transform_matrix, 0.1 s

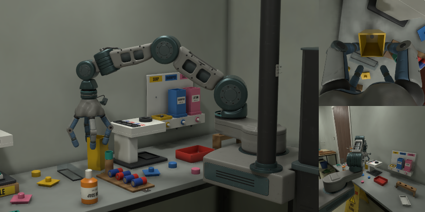R 621 265 111, 0 0 -100, -89 45 0, 82, tips 0 -50 157, 52 0 158, 0 51 157, -51 0 158. Base. Camera -803 1274 528, 71 -68 -16, -69 -72 -1
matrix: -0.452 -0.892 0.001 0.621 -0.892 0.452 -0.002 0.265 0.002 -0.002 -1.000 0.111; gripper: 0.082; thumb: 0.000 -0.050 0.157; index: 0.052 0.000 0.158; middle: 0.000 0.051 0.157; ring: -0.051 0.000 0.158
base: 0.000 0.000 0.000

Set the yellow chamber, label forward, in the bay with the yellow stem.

matrix: -0.452 -0.892 0.001 0.621 -0.892 0.452 -0.002 0.266 0.001 -0.002 -1.000 0.111; gripper: 0.070; thumb: 0.000 -0.051 0.157; index: 0.053 0.000 0.158; middle: 0.000 0.040 0.157; ring: -0.039 0.000 0.157
